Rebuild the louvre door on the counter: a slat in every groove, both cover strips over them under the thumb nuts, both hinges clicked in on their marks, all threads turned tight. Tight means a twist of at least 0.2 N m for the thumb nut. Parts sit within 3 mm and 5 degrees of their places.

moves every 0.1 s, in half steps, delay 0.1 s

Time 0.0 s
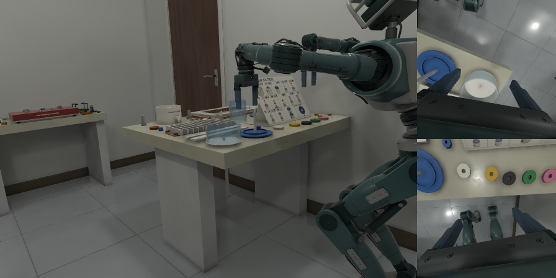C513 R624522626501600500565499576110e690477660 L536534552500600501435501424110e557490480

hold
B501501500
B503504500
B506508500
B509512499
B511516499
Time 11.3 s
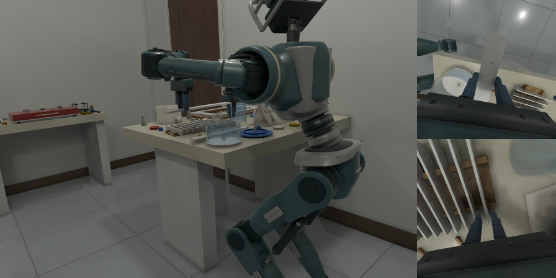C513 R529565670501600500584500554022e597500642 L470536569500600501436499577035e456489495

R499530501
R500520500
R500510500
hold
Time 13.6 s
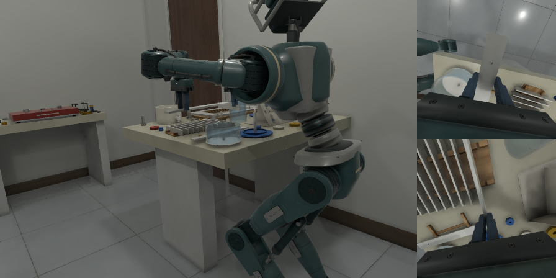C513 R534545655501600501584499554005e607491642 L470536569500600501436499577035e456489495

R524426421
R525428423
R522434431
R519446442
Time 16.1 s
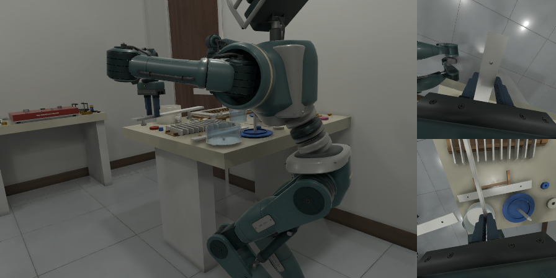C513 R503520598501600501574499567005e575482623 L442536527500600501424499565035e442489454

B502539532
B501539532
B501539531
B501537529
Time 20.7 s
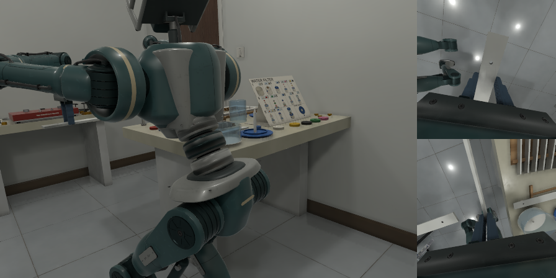C513 R437520580501600501581499559005e509482594 L368536516500600501431499572035e361489439

B550499492
B554499491
B557499491
B561499490
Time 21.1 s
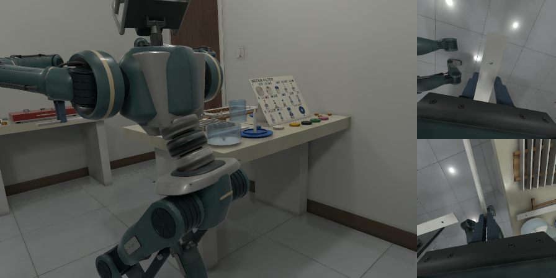C513 R423520594501600501582499557005e496482607 L353536532500600501433499574035e344489455

B564499490
B567499489
B569498488
B572498488
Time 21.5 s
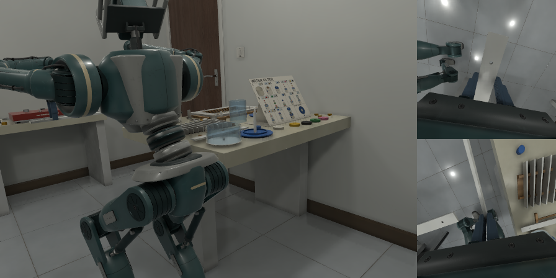C513 R404520616501600501584499554005e476482628 L332536557500600501436499577035e318489482

B573498488
B575498488
B576498487
B578499487
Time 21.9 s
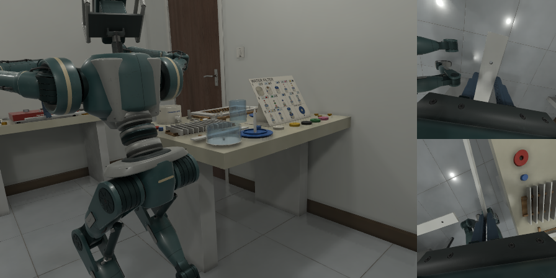C513 R388520636501600501586499551005e462482643 L314536579500600501438499578035e301489502

B578499487
B577498487
B577498487
B576498487
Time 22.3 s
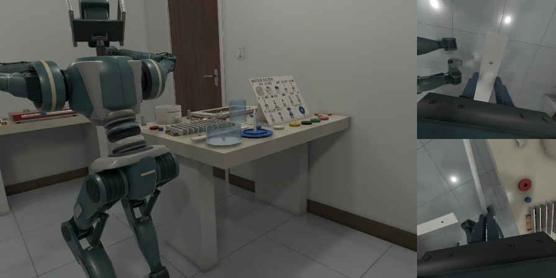C513 R370520661501600501588499548005e444482664 L293536606500600501441499581035e277489529

B575498488
B574498488
B573499488
B571499488
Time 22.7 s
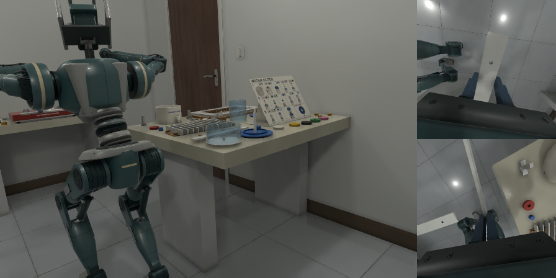C513 R351520688501600500590499544005e423482691 L272536637500600501444499583035e250489564

B568499489
B565498489
B562498490
B559499490
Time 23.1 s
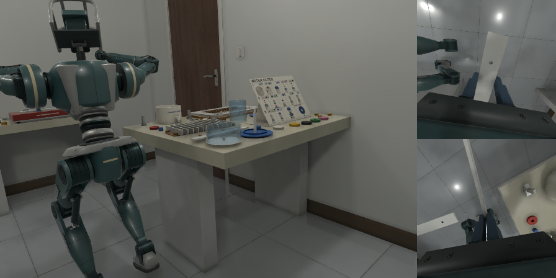C513 R338520707501600500591499542005e412482706 L258536658501600501447499585035e236489583

B555499491
B551499492
B547499492
B542500493
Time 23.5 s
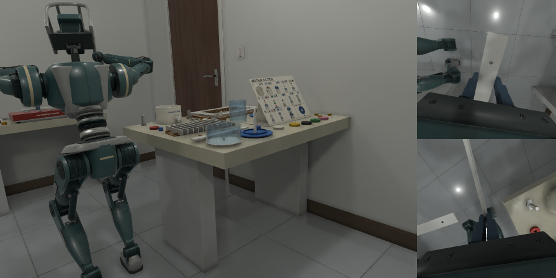C513 R327520725501600500592499539005e401482723 L246536679501600501449499586035e222489605

B538500494
B533499495
B528499495
B523500496
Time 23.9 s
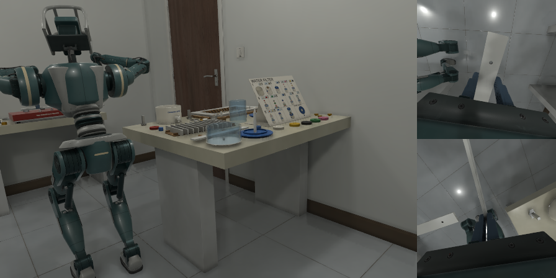C513 R320520738501600500593499538005e393482735 L238536692501600501450499587035e212489620

B517500497
B512500498
B507500499
hold
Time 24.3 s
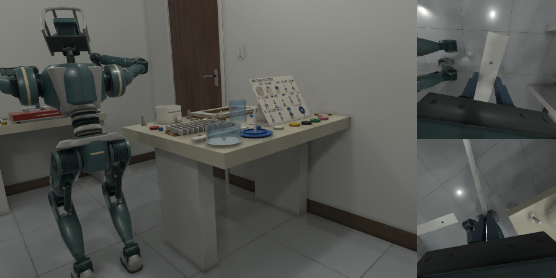C513 R317520743501600500593499537005e389482741 L234536699501600501451499587035e207489628

hold
hold
hold
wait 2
B503501496
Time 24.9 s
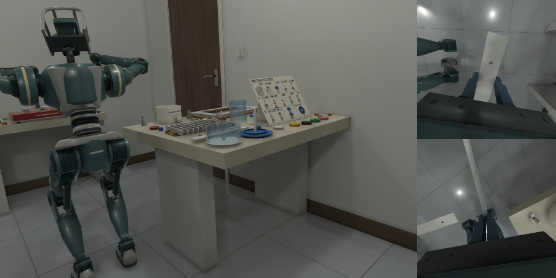C513 R316520743501600500593499537005e389482741 L234536699501600501451499587035e207489628

B507502491
B512503485
B516504481
B521504475
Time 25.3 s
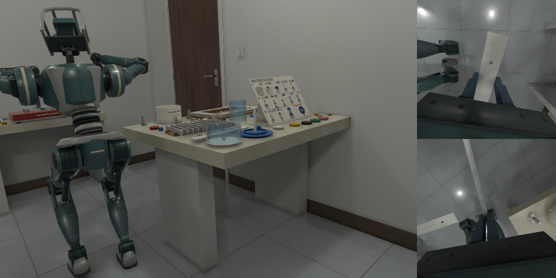C513 R317520745501600500594499535005e389482741 L234536702500600501453499588035e205489633

B525505470
B529506465
B533507460
B537508455
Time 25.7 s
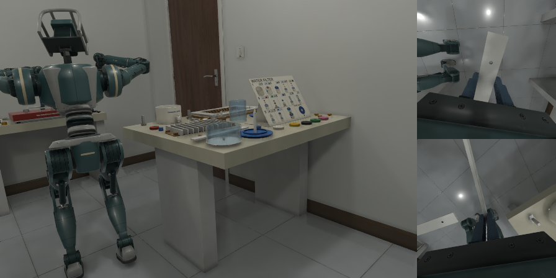C513 R320520753501600500596499527005e392482743 L233536717501600501461499592035e198489650

B541509451
B544509447
B548509442
B551510438
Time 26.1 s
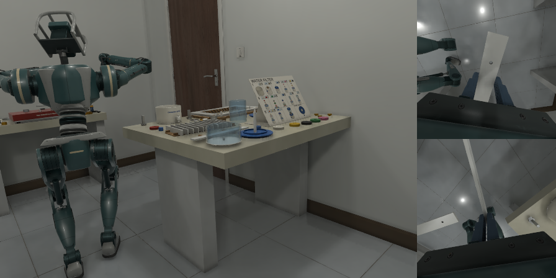C513 R325520765501600500599499513005e395482745 L234536741501600501474499597035e190489680

B555510434
B558510431
B560511427
B562511424
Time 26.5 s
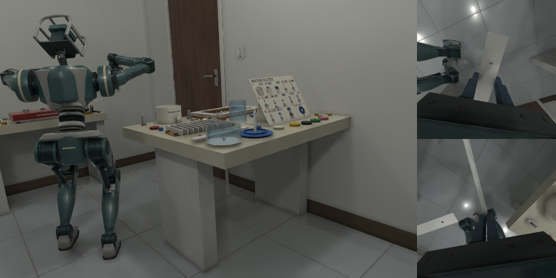C513 R335520779501600500600499494005e400482747 L242536774501600501493499600035e187489722

B565512421
B567512420
B569512417
B571511415
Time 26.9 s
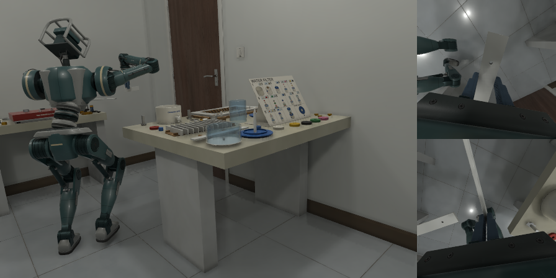C513 R351520794501600500596499471005e407482747 L259536809501600501516499599035e193489771

B573512413
B573512412
B574512411
B574512411
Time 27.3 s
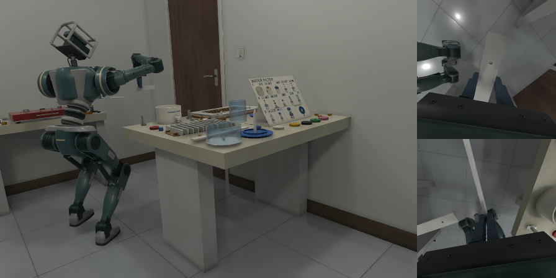C513 R371520805501600499586499448005e414482746 L286536844501600500540499592035e213489823

B575513410
B574513410
B574512410
B574512411
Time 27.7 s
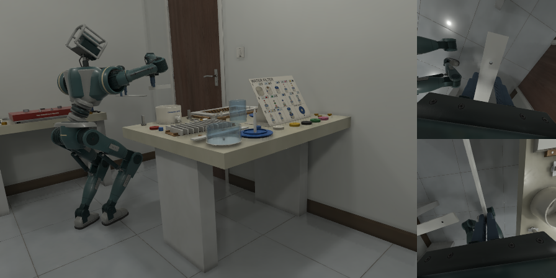C513 R395520812501600499569499428005e421482743 L322536871501600500562499578035e247489869

B573512412
B572512413
B571512415
B570512417
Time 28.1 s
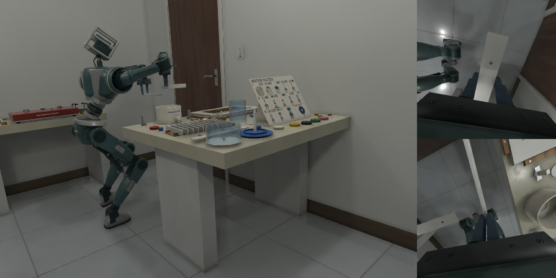C513 R419520811501600499549499413005e427482739 L364536887501600500580499560035e291489905

B567512419
B565511422
B563511424
B560511427
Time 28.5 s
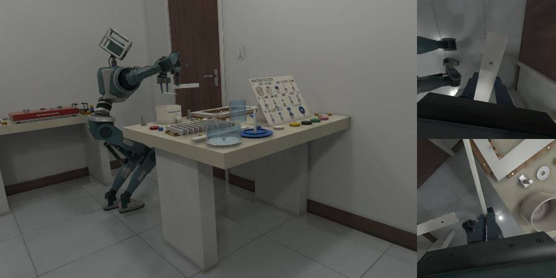C513 R441520806500600499527499404005e431482734 L405536892501600499592499539035e338489927

B557511431
B554510435
B551510438
B548509442
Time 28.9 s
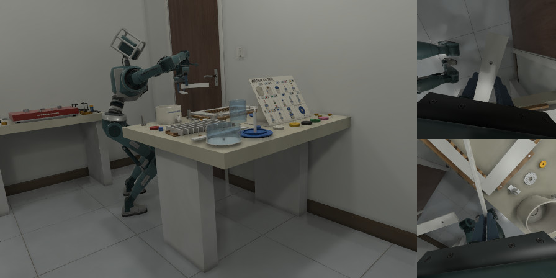C513 R460520796500600499504499400005e434482727 L445536888501600499598499517035e392489937

B544509447
B541508451
B537508455
B533507460
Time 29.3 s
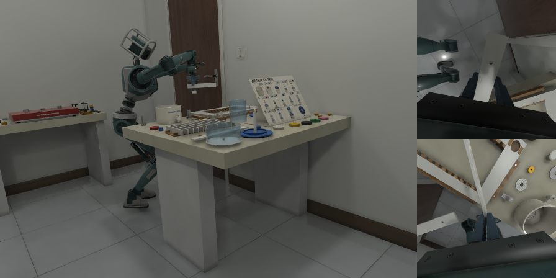C513 R470520788500600499490499400005e435482724 L467536881501600499600499504035e417489938

B529506465
B525505470
B520505475
B516504480
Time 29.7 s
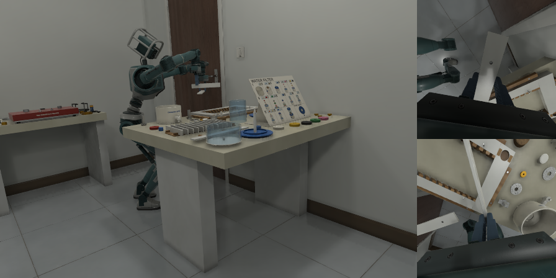C513 R477520780500600499480499402005e435482721 L484536874501600499600499493035e440489935

B512503486
B507502491
hold
hold
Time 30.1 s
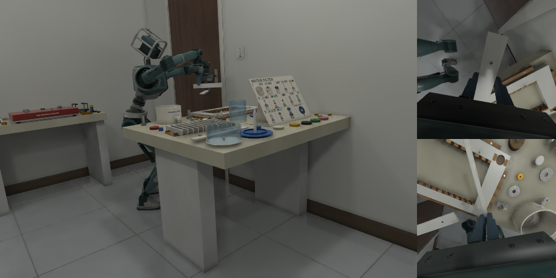C513 R480520777500600499476499403005e435482720 L491536870501600499599499489035e450489934

hold
hold
R510506510503502497500 L490500510
R522514523507506496500 L477500522
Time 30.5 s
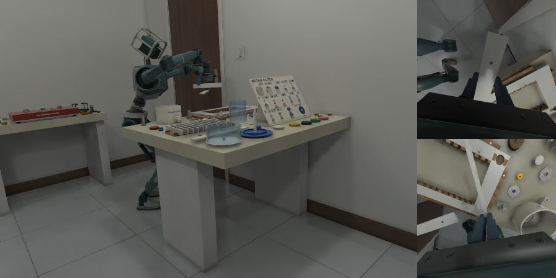C513 R479520777500600499475499403005e435482720 L491536870501600499599499488035e450489934

R541528541513512490500 L457500542
R557538556519518487500 L440500556
R569544567523520483500 L437498559
R574544573524522482500 L444498552
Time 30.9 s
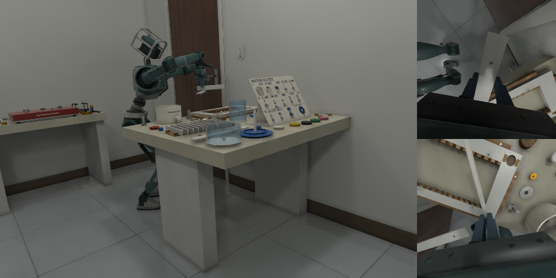C513 R489526787507599509466511406005e441485724 L481536879501600499599499488035e441490946

R576546574524524482500 L460500536
R576546574524522482500 L476500524
R577548573524522482500e534522534 L487500513
R577546573524522482500 L494500506
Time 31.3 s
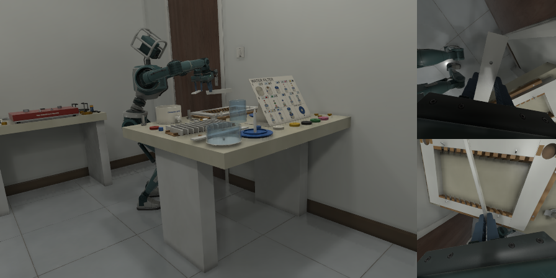C513 R502535800520596521456528415005e447489729 L474536886501600499599499488035e436491951

R577544573526524480500 L497500503
R577546573526524480500
R577546573524522482500
R576544572524522482500
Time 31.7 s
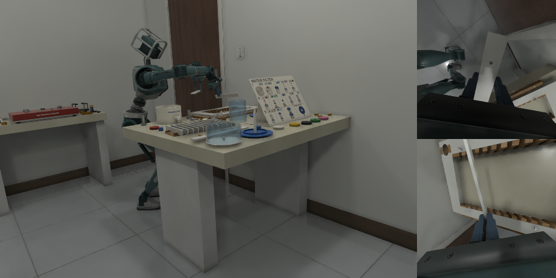C513 R518545815536587533448548429005e454495737 L473536887501600499599499489035e435491952

R576546572524522482500
R573546566523522483500
R559548554517518486500
R543548539513512490500
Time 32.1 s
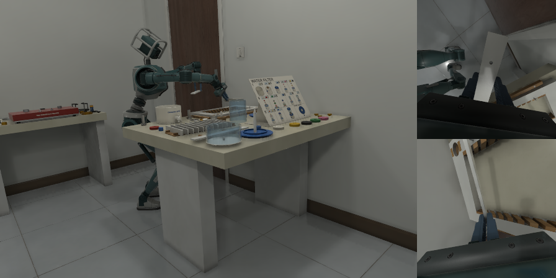C513 R534555830551576539445564447005e460504749 L473536887501600499599499488035e435491952

R528540523507506493500
R517530512
R507516504
R503508503
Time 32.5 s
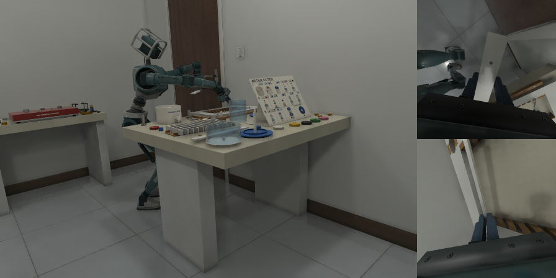C513 R540563836557571541446570454005e462511756 L473536887501600499599499488035e435491952

hold
hold
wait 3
R501502499
R506504500
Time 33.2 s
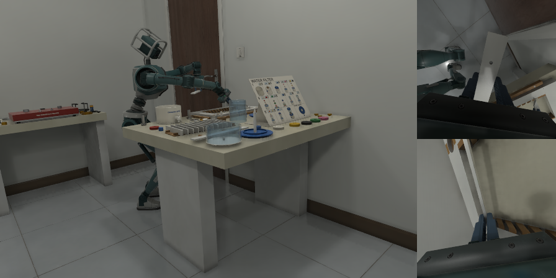C513 R541564836557571541446570454005e462511757 L473536887501600499599499488035e435491952

R508508500
R508508503501502499500
R506506503
R504506504500500500500
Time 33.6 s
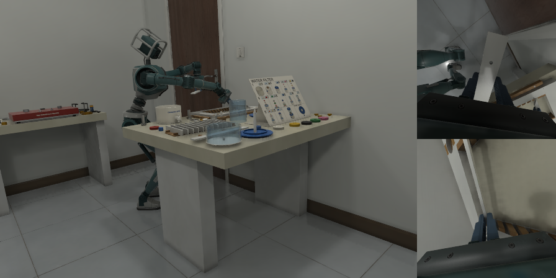C513 R542566836558571541446570454005e462512758 L473536887501600499599499488035e435491952

R504506504
R503508509
R501508507
R501506504
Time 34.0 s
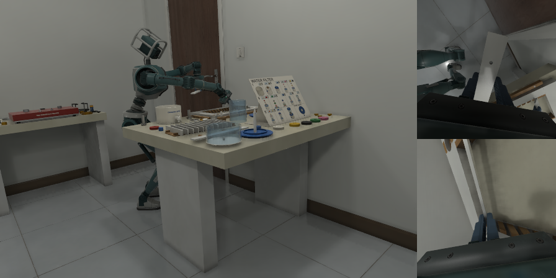C513 R543567838557571541446570454005e463513760 L473536887501600499599499488035e435491952

R504506501501498501500
R504506501503496503500
R504506501503496503500
R503504503503496503500
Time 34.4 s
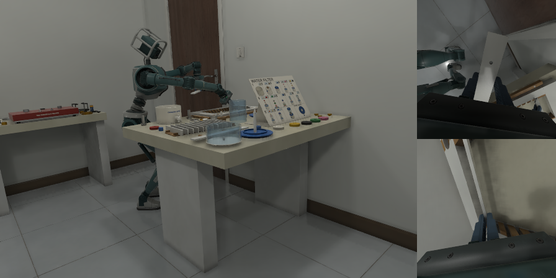C513 R544568838556571543446571454005e463514761 L473536887501600499599499488035e435491952

R501504501503496503500
hold
hold
R507510504
